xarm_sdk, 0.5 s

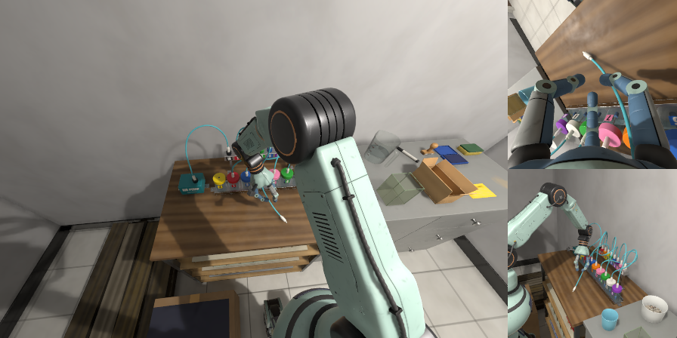R 418 89 917, -31 -37 -88, 78 43 -46, 27, tips 0 -21 147, 18 11 147, -19 11 146. Base. Head -6 50. Camera 47 202 1552, 64 -7 -77, -11 -99 0
arm.set_servo_cartesian([418.1, 89.1, 916.9, -152.5, 9.3, 123.4])
arm.set_gripper_position(160)
arm.move_thumb(0.0, -21.4, 146.6)
arm.move_index(18.4, 10.5, 146.5)
arm.move_middle(-18.5, 11.1, 146.4)
base.move(0.0, 0.0, 0.0)
head.move(-6.0, 49.9)

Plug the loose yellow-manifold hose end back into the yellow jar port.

arm.set_servo_cartesian([403.3, 65.7, 884.2, -140.4, 0.1, 125.3])
arm.set_gripper_position(161)
arm.move_thumb(0.0, -20.9, 146.6)
arm.move_index(18.8, 11.3, 146.1)
arm.move_middle(-18.2, 11.0, 146.3)
base.move(-0.1, -0.2, 0.0)
